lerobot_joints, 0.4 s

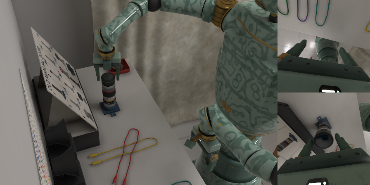R joints 94 50 -98 81 120 -96 -10, 536 -337 987, 0 0 -100, -94 33 0, 73. L joints 75 40 -94 124 100 -103 118, 343 136 918, 0 0 -100, 0 -100 0, 110. Torso joints 372. Base. Camera 849 671 1874, -31 -67 -68, -92 40 2
{"right_j1.pos": 94.2, "right_j2.pos": 49.7, "right_j3.pos": -98.5, "right_j4.pos": 81.0, "right_j5.pos": 119.9, "right_j6.pos": -96.3, "right_j7.pos": -10.0, "right_grip.pos": 66, "left_j1.pos": 75.4, "left_j2.pos": 39.9, "left_j3.pos": -93.9, "left_j4.pos": 124.4, "left_j5.pos": 99.9, "left_j6.pos": -102.8, "left_j7.pos": 118.1, "left_grip.pos": 100, "t1.pos": 371.7, "forward.pos": 0.0, "left.pos": 0.0, "turn_left.pos": 0.0}

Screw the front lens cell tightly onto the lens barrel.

{"right_j1.pos": 89.8, "right_j2.pos": 49.8, "right_j3.pos": -91.2, "right_j4.pos": 80.7, "right_j5.pos": 118.7, "right_j6.pos": -101.1, "right_j7.pos": -59.4, "right_grip.pos": 66, "left_j1.pos": 75.7, "left_j2.pos": 39.9, "left_j3.pos": -93.8, "left_j4.pos": 124.7, "left_j5.pos": 100.2, "left_j6.pos": -102.9, "left_j7.pos": 118.3, "left_grip.pos": 100, "t1.pos": 370.0, "forward.pos": 0.1, "left.pos": -0.1, "turn_left.pos": 0.0}
